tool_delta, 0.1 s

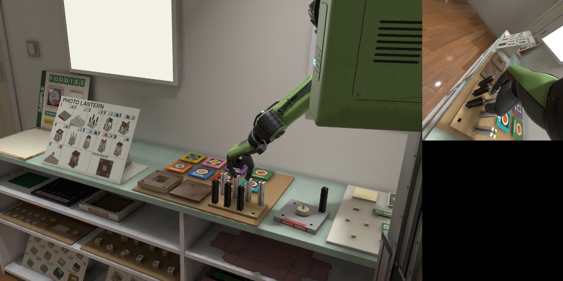R 104 540 1121, 13 98 17, -88 3 47, 15, tips 15 26 124, 15 68 126, 7 43 74, -10 40 66. Base. Camera 685, 0 35 94, 100 -1 0

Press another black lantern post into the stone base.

R504499524499500499499t500500500i500500500m500500500r500500500 B500500500
